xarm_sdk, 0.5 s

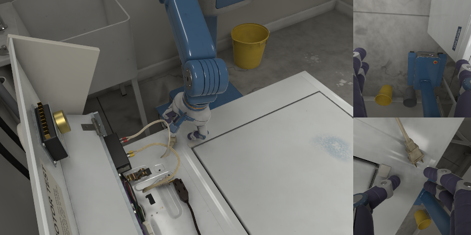R 596 -429 26, -34 -11 -93, -80 -49 35, 34, tips 0 -26 146, 12 25 147, -12 25 147. L 667 225 199, 0 0 -100, 0 -100 0, 126, tips 0 75 145, 12 -74 147, -12 -74 147. Camera 1080 -624 628, -64 24 -73, 43 90 -9
right.set_servo_cartesian([596.4, -429.5, 25.6, 159.6, 4.2, -60.3])
right.set_gripper_position(230)
right.move_thumb(0.0, -26.4, 145.7)
right.move_index(11.5, 24.5, 146.6)
right.move_middle(-11.5, 25.0, 146.6)
left.set_servo_cartesian([667.4, 224.9, 198.9, -179.7, -0.1, 0.0])
left.set_gripper_position(850)
left.move_thumb(0.0, 75.1, 145.4)
left.move_index(11.5, -74.1, 146.5)
left.move_middle(-11.5, -74.1, 146.5)

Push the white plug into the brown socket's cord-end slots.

right.set_servo_cartesian([594.4, -418.8, 25.4, 158.6, 5.0, -57.8])
right.set_gripper_position(228)
right.move_thumb(0.0, -26.3, 145.7)
right.move_index(11.5, 24.4, 146.7)
right.move_middle(-11.5, 24.8, 146.6)
left.set_servo_cartesian([666.9, 224.8, 198.9, -179.8, 0.0, 0.0])
